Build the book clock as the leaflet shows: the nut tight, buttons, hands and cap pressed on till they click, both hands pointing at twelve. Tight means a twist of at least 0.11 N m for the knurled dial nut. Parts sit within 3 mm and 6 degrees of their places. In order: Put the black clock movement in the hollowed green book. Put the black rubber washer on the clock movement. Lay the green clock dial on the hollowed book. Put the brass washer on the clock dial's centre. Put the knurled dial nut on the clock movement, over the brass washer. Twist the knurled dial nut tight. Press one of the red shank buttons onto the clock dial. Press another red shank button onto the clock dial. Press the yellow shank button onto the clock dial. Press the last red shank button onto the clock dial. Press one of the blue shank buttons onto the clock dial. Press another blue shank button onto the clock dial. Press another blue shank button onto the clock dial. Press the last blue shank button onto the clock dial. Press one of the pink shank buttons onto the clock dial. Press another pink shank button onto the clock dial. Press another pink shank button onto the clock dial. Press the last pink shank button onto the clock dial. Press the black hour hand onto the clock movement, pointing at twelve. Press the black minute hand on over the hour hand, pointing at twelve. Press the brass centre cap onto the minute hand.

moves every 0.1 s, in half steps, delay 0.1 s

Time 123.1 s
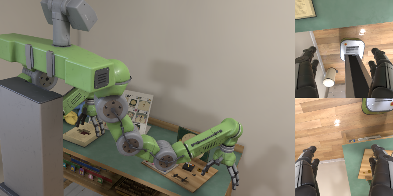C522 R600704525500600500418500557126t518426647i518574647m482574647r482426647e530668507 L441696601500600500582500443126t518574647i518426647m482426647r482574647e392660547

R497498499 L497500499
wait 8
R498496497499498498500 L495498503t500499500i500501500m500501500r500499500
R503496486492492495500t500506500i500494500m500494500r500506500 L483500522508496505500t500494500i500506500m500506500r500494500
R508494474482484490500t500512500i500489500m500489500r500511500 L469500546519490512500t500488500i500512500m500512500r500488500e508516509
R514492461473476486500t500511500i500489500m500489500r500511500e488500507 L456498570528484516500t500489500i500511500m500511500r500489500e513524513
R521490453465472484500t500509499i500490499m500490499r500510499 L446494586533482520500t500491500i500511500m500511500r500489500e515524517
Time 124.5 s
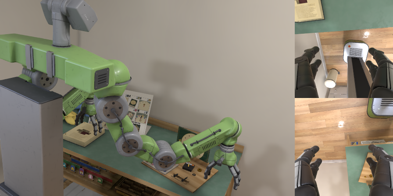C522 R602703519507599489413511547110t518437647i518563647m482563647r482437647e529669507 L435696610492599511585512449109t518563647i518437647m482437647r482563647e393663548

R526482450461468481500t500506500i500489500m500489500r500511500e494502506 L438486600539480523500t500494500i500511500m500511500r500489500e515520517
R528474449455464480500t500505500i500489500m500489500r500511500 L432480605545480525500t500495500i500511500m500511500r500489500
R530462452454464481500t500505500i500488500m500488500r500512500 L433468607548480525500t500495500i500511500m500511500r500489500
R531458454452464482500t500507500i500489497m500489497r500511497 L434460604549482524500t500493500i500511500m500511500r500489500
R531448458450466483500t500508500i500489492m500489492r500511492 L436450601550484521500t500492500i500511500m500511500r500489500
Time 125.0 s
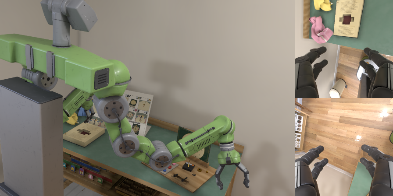C522 R610697507527588461407535513086t518446647i518548647m482548647r482452647e525671509 L420691635470587539586542472086t518554647i518452647m482452647r482548647e397667553

R528442465450466483500t500508500i500487486m500487486r500513486 L437442598550486521500t500492500i500511500m500511500r500488500
R526434473450466486500t500509497i500488487m500488487r500512487 L441432596553490522500t500491500i500512500m500512500r500488500
R524430478448468487500t500509493i500489492m500489492r500511492 L446426593553492522500t500491500i500512500m500512500r500488500
R524426486448470487500t500509490i500490497m500490497r500510497 L454418590554496521500t500492500i500512500m500512500r500488500
R521422492446472488500t500511487i500494499m500494499r500506499 L459412587554500521500t500489500i500506500m500506500r500494500
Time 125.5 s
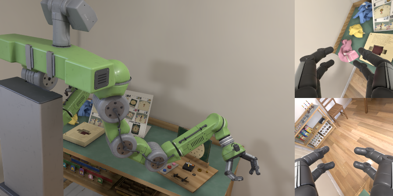C522 R620678498555556438417541463049t518462640i518527631m482527631r482473631e520674511 L404671664449551570576564509052t518539647i518471647m482471647r482529647e401674561

R516418500446474488500t500511491i500495500m500495500r500505500 L467404582554504521500t500488500i500506500m500506500r500494500
R511416507443474487500t500508495i500495500m500495500r500505500 L477400579555508523500t500487500
R508412514443474487500t500506499 L489398576555516523500t500496499i500509498m500509498r500491498
R505412520443476490500t500505500i500497500m500497500r500503500 L500396574554522524500t500489496i500520493m500520493r500481493
R500410528443478490500t500507500 L515400572549528524500t500498500i500499500m500499500r500501500
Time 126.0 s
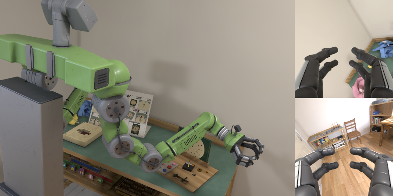C522 R624654501574518435432520429028t518476631i518520631m482520631r482480631e515677512 L399644686451503587565568535023t518524646i518484645m482484645r482516645e402677568

R495412535442480488500t500503499i500497499m500497499r500503499 L528408567545534525500
R491412543442482488500t500506497i500491496m500491496r500509496 L536428557535536523500
R486416548442484488500t500500499i500499500m500499500r500501500 L538446545526534520500
R481418553442486488500t500501501i500503501m500503501r500497501 L534464533517530518500
R477424560440486489500 L525478522512524512500
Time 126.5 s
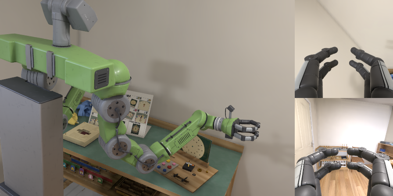C522 R622631513583479448445484418020t518481630i518516630m482516630r482484630e510679512 L409626701479470593562570536030t518523647i518477646m482477646r482522646e402677575

R473426565439488487500 L513490511506514506500
R468430568441488486500 L504496502502506503500
R464436573441490486500
R460444577440492485500
R456450579441494484500
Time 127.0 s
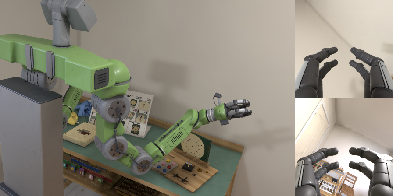C522 R614613533582449476448448432022t518481631i518519630m482519630r482481630e505681512 L411625703485468593562571534030t518523647i518477646m482477646r482522646e402677576

R454456579441494484500
R457466572447496485500
R461476563455496487500
R468482547466498490500
R477488532476498491500
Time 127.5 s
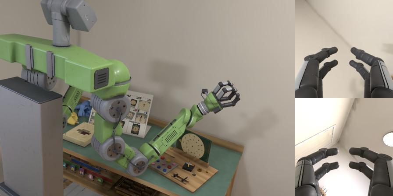C522 R604604552576435503442430458022t518481631i518519630m482519630r482481630e500682511 L411625703486468593562571534030t518523647i518477646m482477646r482522646e402677576

R489492516487498494500
R496496505
hold
hold
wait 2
R497498495
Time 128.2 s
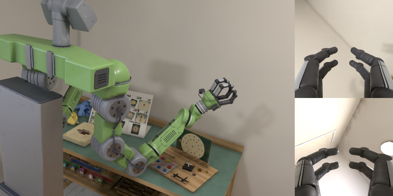C522 R602603554574434508441429461022t518481631i518519630m482519630r482481630e500682510 L411625703486468594562571534030t518523647i518477646m482477646r482522646e402677576

R496496493 L498498497
hold
hold
hold
L499496498
L507490496503504505500
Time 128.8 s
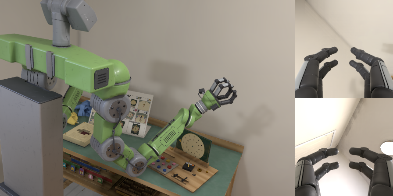C522 R602603554574434508441429461022t518481631i518519630m482519630r482481630e500682510 L411624703486468594562571534030t518523647i518477646m482477646r482522646e401677576

L525478492509510515500
L547466489515516526500
L569458482520520534500
L584454473526524543500
L596458462529530548500
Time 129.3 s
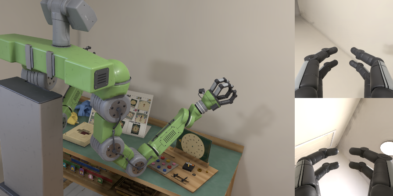C522 R602603554574434508441429461022t518481631i518519630m482519630r482481630e500682510 L423617700505456589550578536030t518523647i518477646m482477646r482522646e402676576

L601468451531532552500
L598478446531530549500
L588490445529528545500e499500503
Re503502501 L573498450525526539500e499494503
L553502459520520530500
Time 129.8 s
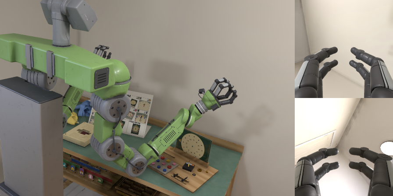C522 R602603554574434508441429461022t518481631i518519630m482519630r482481630e500682510 L449610687547446570526584548030t518523647i518477647m482477647r482522646e401676575

L533504473513512518500
L513500487505506509500
L501500495502504503500
hold
hold
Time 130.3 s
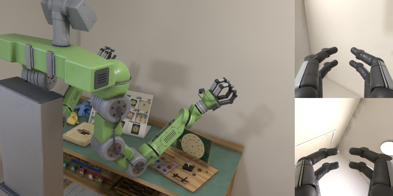C522 R602603554574434508441429461022t518481631i518519630m482519630r482481630e500682510 L456611682558446561520582553030t518523647i518477647m482477647r482522646e401675575

L499498498
R498498504497500499500
R495498519488496500500
R491500543476492495500
R483504566464488494500
R478510585451484492500
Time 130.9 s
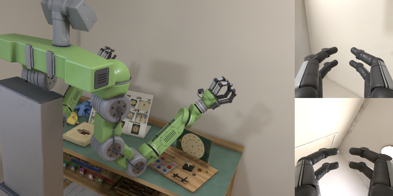C522 R601603559573434515441427466022t518481631i518519630m482519630r482481630e500682510 L456611682558446561520582553030t518523647i518477647m482477647r482522646e401675575

R472524598444480492500
R469538600439478492500
R466550595438478490500
R466558583441478491500
R470556567448482494500e502494499 Le501502502
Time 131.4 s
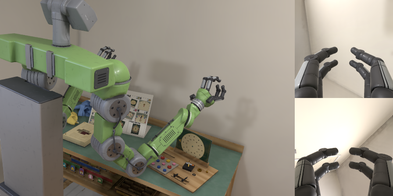C522 R593613587561449561438422497022t518481631i518519630m482519630r482481630e500683510 L456611682558446561520582553030t518523647i518477647m482477647r482522646e401675575

R474548546457486495500
R481532527472490496500
R490516511487494498500
R497504502
R499500498
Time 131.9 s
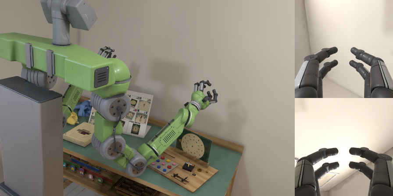C522 R589623597554465577435425512022t518481631i518519630m482519630r482481630e500682510 L456611682558447561520582553030t518523647i518477647m482477647r482522646e401676575

hold
hold
B502502501
B509507503
B518514505
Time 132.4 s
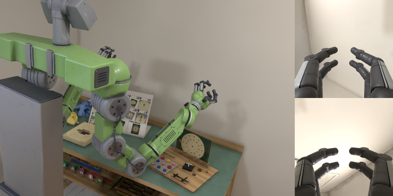C522 R589623598553465577435425512022t518481631i518519630m482519630r482481630e500682511 L456611682558446561520582553030t518523647i518477647m482477647r482522646e401676576

B527522507
B535529510
B542534512
B547538513
B550541514
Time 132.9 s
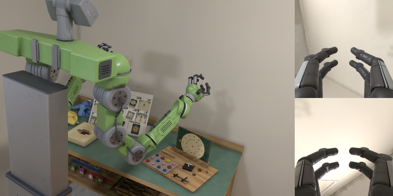C522 R583623630550466579434425509022t518481631i518519630m482519630r482481630e498682540 L447611710556447564518583553030t518523647i518477647m482477647r482522646e396676601

R500498496500500500500 B552543515
R496496493 B552543515
B551542515
B547539514
B543535512
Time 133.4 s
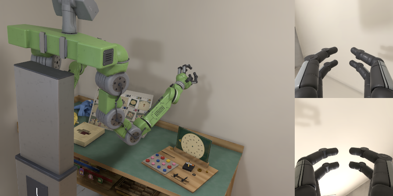C522 R572623674546466582434425506022t518481631i518519630m482519630r482481630e492682578 L432611746552447567515583554030t518523647i518477647m482477647r482522646e388676634

B537530510
B530524509
B522518507
B513510504
hold
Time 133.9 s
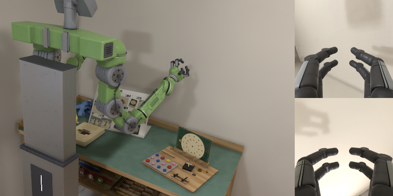C522 R565623697544466583434425504022t518481631i518519630m482519630r482481630e488682598 L423612765550447568514583555030t518523647i518477647m482477647r482522646e383676651

hold
hold
hold
hold
hold
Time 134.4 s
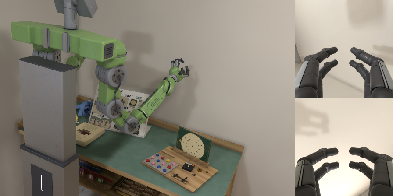C522 R566623695544466583434425504022t518481631i518519630m482519630r482481630e489682598 L424611763550446568514582555030t518523647i518477647m482477647r482522646e383676651

hold
hold
hold
hold
R512518500494496510500 L506502490502506511500
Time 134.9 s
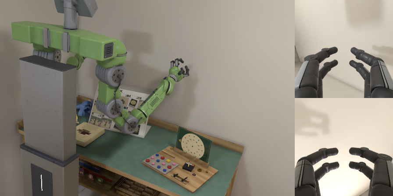C522 R566623696544466583434425504022t518481631i518519630m482519630r482481630e489682599 L424611764550446568514582555030t518523647i518477647m482477647r482522646e383676651

R526542505489492521500 L513510487502510522500
R538560505482490529500 L515522486501514532500
R543574502479490538500 L514534485498516540500
R547584493475492545500 L510552485493518546500
R549590485474494550500 L501566486486516550500
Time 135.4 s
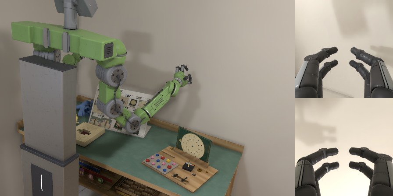C522 R576641697543492590457410512022t518481631i518519630m482519630r482481630e493679599 L428619760572466561495584553030t518523647i518477647m482477647r482522646e380673652

R547592474473498553500 L485578490481512553500
R542592466473500553500 L471586494475508552500
R536588455475504552500 L456590493470504551500
R532584448475508552500 L444592492469500549500
R528582441474510550500 L431590490468496547500
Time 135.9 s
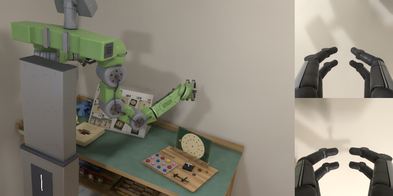C522 R586664689538528588498405531022t518481631i518519630m482519630r482481630e499675598 L422641759581511558462585537030t518523647i518477647m482477647r482522647e377669653

R524576435474512550500 L422586486465492546500
R517572427474516550500 L413578482465488546500
R513568420474518550500e514490496 L406572479466486544500e491472501
R507564414473520549500 L401564475465484539500
R502560410472522547500 L400558469467482538500
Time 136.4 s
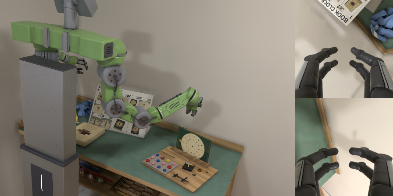C522 R591687668527565571548427548022t518481631i518519630m482519630r482481630e507670595 L396666754558561553426567504030t518523647i518477647m482477647r482523647e373663653

R496556407472524547500 L395550465469480537500
R493550402473526544500 L393542461468478536500
R488542398472528542500 L394534458469478535500
R482538395470528543500 L396526455471478533500
R478532392469530542500 L409518456475480529500
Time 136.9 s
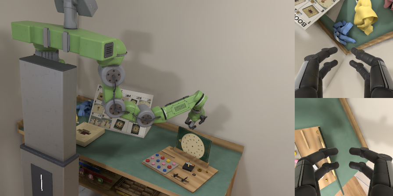C522 R588701641510588547582466545022t518481631i518519630m482519630r482481630e510665591 L367678743525588541412538473030t518523647i518477647m482477647r482523647e371658652

R475530392469530537500e509484492 L423510460479482524500e495492503
R472540398469528535500 L441508467483486519500e495500508
R474558413473524530500 L459504478488490514500e495500508
R484584449484514516500 L479502489
R494608482e496528498 L493500497497498502500
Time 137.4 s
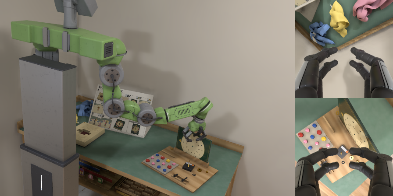C522 R582715617493596526596500529022t518481631i518519630m482519630r482481630e512664587 L353680735508595530411520459030t518523647i518477647m482477647r482523647e370657652

R499606498
R500592500
R498570501
R498550501 L498500497
R498526501
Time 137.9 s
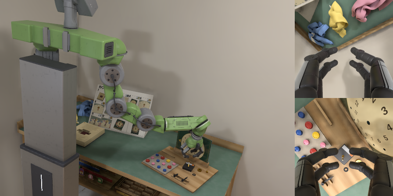C522 R582736616492596525596501529022t518481631i518519630m482519630r482481630e512669587 L353680735507595530411520458030t518523647i518477647m482477647r482523647e370657652

hold
hold
hold
hold
hold
R501498502
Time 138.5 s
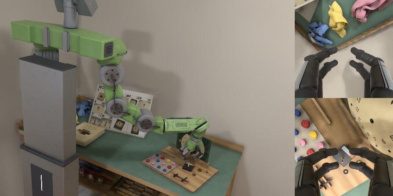C522 R582738617493597525596500529022t518481631i518519630m482519630r482481630e511670587 L353680735507595530411520458030t518523647i518477647m482477647r482523647e370657652

L497500499
hold
R497500499
hold
R497502499
R495512499
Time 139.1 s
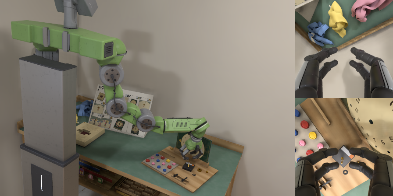C522 R582739617493597525596500529022t518481631i518519630m482519630r482481630e511670587 L353680735507595530411520458030t518523647i518477647m482477647r482523647e370657652

R492524495
R492530495
R493524497
R495514499500500500500
hold
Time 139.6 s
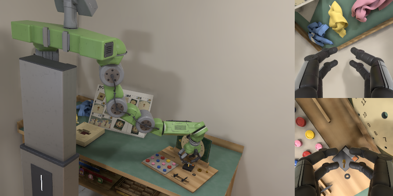C522 R581745617492596525596500529022t518481631i518519630m482519630r482481630e511672587 L353680735507595530411520458030t518523647i518477647m482477647r482523647e370657652

hold
hold
R499508498t500506500i500495500m500495500r500505500
R499516498
R499516498i500495500m500495500r500505500
R499512498t500503500i500495500m500495500r500505500
